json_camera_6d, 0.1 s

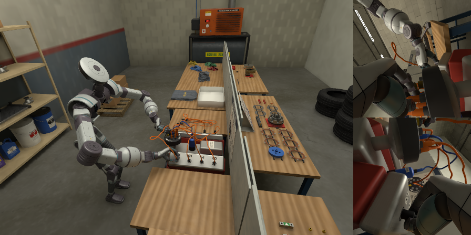R 3 335 1530, 84 54 9, 48 -80 37, 8, tips 24 41 153, 26 73 155, 9 64 151. L -69 118 1709, 90 33 -27, 36 -23 90, 4, tips 15 -48 152, 35 -71 156, 8 -75 157. Base. Camera 1148, -4 -85 -52
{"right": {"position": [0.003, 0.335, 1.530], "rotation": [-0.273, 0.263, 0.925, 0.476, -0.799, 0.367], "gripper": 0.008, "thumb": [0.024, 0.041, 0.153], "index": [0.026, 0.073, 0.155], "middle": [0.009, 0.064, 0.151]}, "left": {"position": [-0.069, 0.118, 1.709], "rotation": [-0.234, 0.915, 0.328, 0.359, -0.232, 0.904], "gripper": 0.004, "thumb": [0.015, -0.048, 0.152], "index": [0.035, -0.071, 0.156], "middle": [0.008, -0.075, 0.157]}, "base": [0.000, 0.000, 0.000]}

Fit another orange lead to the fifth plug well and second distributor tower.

{"right": {"position": [0.002, 0.333, 1.529], "rotation": [-0.271, 0.263, 0.926, 0.474, -0.801, 0.366], "gripper": 0.000, "thumb": [0.027, 0.083, 0.134], "index": [0.030, 0.049, 0.145], "middle": [0.008, 0.052, 0.144]}, "left": {"position": [-0.069, 0.116, 1.710], "rotation": [-0.224, 0.917, 0.330, 0.359, -0.237, 0.903], "gripper": 0.000, "thumb": [0.027, -0.088, 0.132], "index": [0.029, -0.046, 0.145], "middle": [0.007, -0.049, 0.142]}, "base": [0.000, 0.000, 0.000]}
